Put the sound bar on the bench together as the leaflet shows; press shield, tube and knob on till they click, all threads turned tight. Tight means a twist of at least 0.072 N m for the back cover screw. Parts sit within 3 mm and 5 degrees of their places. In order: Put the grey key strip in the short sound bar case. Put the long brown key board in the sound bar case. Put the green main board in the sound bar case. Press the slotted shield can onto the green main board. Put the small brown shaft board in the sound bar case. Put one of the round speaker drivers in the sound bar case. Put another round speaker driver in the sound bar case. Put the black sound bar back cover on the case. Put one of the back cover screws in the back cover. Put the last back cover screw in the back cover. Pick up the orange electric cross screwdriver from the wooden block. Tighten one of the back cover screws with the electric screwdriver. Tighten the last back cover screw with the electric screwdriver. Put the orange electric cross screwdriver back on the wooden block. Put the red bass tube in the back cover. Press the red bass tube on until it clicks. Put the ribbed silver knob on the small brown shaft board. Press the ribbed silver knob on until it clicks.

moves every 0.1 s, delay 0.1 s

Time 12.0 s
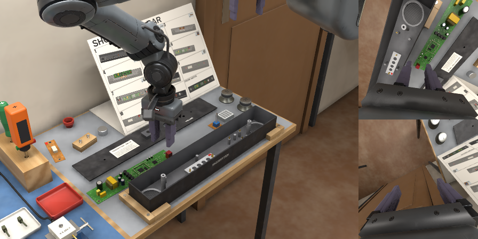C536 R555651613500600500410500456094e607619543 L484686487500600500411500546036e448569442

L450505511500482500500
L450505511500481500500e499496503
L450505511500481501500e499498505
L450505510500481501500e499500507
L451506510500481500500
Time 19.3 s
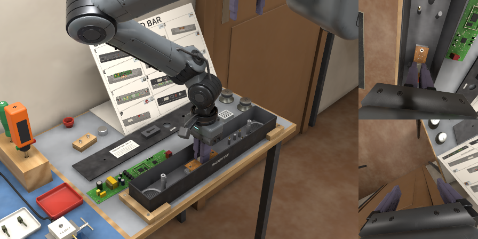C536 R555651613500600500410500456094e607619543 L513701486500600500431500573011e454587462

L500507500
L500507500e501502504
hold
L500501500
hold
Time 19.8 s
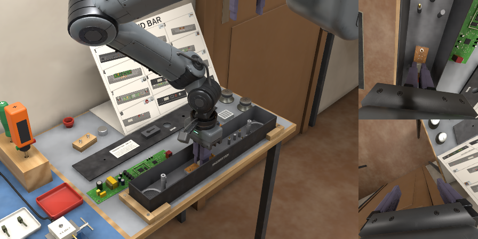C536 R556651613500600500410500456094e607619543 L513704486500600500431500573011e455588463

hold
L500500500500500500510
L500500500500500500506
hold
hold
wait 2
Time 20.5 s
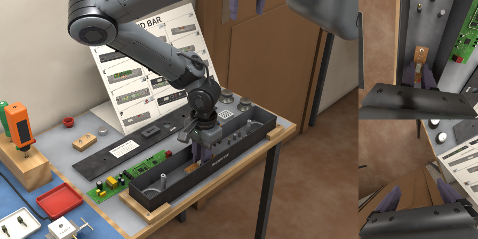C536 R555651613500600500410500456094e607619543 L513704486500600500431500573017e455588463

hold
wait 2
L500492500
L500482500
L498470500
L494462498
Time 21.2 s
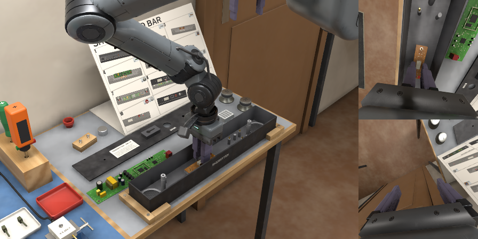C536 R555651613500600500410500456094e607619543 L513698486500600500431500573017e454586462

L482467494
L470479490e488471467
L459490486500501500500e491470458
L452497485500501499525
L449500483
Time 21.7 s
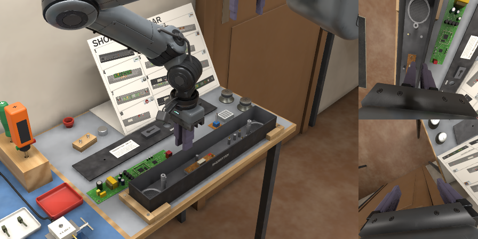C536 R555651613500600500410500456094e607619543 L498686481500600500432500573017e448572447

L450499484500501500500
L450499484
L450500484
L449501484500501501500
L452503485
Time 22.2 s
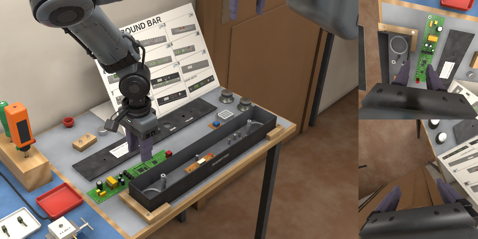C536 R555651613500600500410500456094e607619543 L470686472500600500433500574042e450561426

L461511487
L472520490500500500500
L486522496
L495518499
L499511500
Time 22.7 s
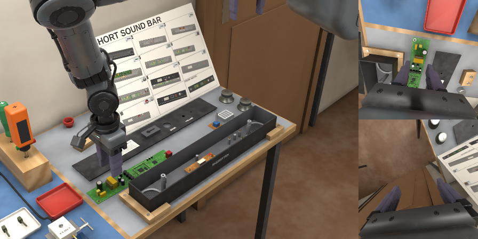C536 R555651613500600500410500456094e607619543 L454694467500600500434500575042e450561424

hold
L500500500
hold
L500500500
L500505500
L500511500
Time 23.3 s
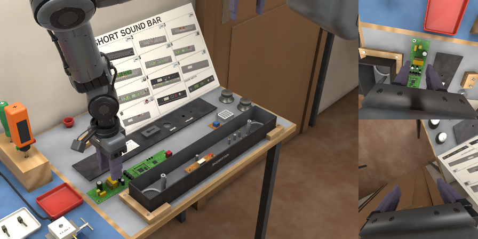C536 R555651613500600500410500456094e607619543 L454696467500600500433500575042e450563426

L501517500
L500521500
L500518500
L500512500
L500506500
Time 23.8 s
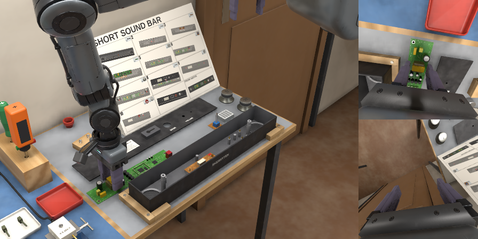C536 R556651613500600500410500456094e607619543 L454705467500600500433500575042e449568432

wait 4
L500500500500500500460
L500500500500500500460
L500500500500500500460
hold
hold
L500500500500500500467
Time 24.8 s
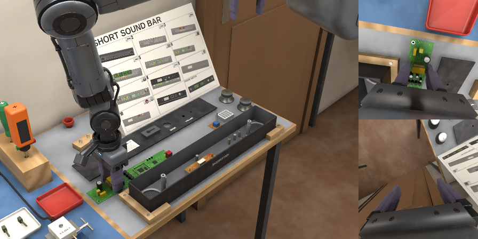C536 R555651613500600500410500456094e607619543 L454706467500600500433500575034e449569433

hold
hold
L500499500
L500492500
L500483500
L500470500
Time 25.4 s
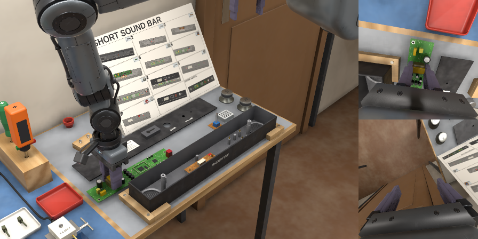C536 R556651613500600500410500456094e607619543 L454704467500600500433500575029e449568432

L502460501
L510461503
L521470505
L534483508
L544493510
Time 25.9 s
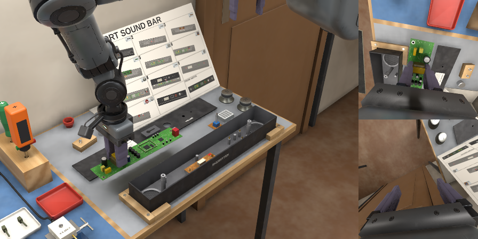C536 R555651613500600500410500456094e607619543 L461686468500600500433500575029e451559421

L549497511500499499500
L550498511
L550498511e494513525
L550498511500499500500
L546501512
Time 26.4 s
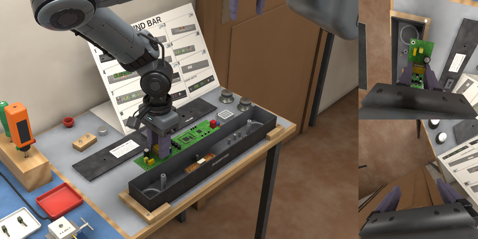C536 R556651613500600500410500456094e607619543 L488684474500600500433500574029e449564429

L541507509
L529518506500500499500
L517528504
L507527502
L502519500
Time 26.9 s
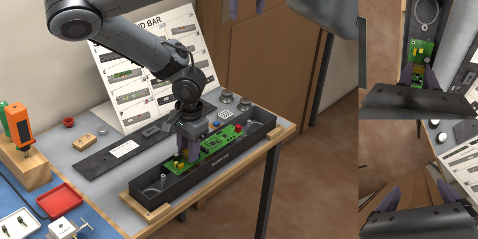C536 R555651613500600500410500456094e607619543 L504693478500600500432500573029e450577446

L499509500
hold
hold
hold
L498500498
L496501496
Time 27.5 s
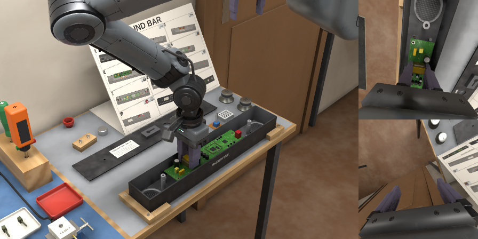C536 R555651613500600500410500456094e607619543 L504697478500600500432500573029e451580447

L495501494
L496501495
hold
L499500499
hold
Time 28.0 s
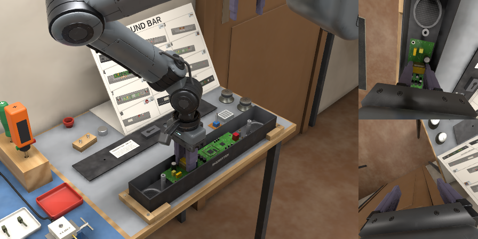C536 R555651613500600500410500456094e607619543 L502698476500600500432500573029e450579445

hold
hold
L500501500501499500500e500499503
L500503500e500500504
L499504501e501502502
L500504500
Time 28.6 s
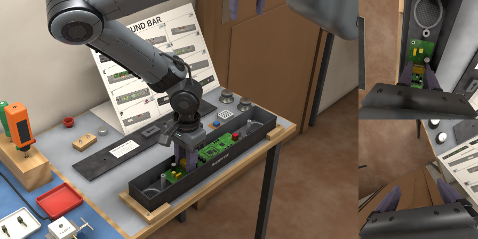C536 R555651613500600500410500456094e607619543 L502698476500600501431500573029e450579446

L500504500
hold
hold
L500500501500500500510
L500500501500500500508
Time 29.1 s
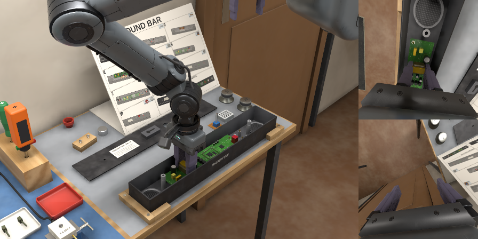C536 R555651613500600500410500456094e607619543 L502700476500600500431500573029e450579446

hold
hold
hold
hold
hold
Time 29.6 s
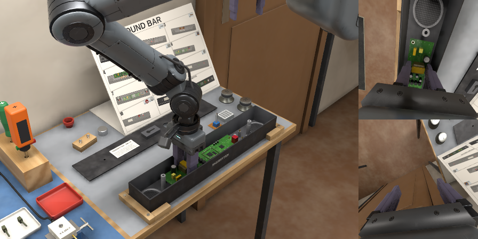C536 R555651613500600500410500456094e607619543 L502700476500600500431500573037e450580446

hold
L500492500
L500483500
L501472503
L504466509
L510473522
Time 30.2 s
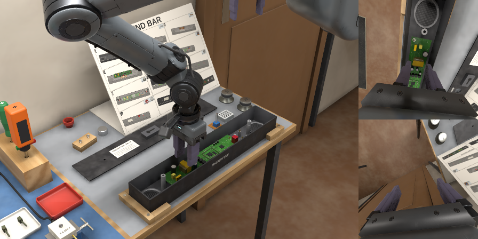C536 R555651613500600500410500456094e607619543 L502691477500600501431500573037e449576444

L516486533
L521495543499501500500e506515556
L522499547499501500510e511515561
L523501548e515514558
L523502547500501500500e519512554
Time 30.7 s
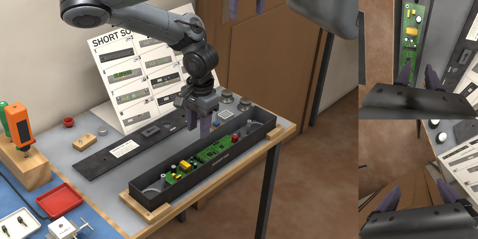C536 R555651614500600500410500456094e607619543 L512685498500600500432500573037e452580464

L523501548
L523501548
L523501548
L523501548
L522501548500501500500
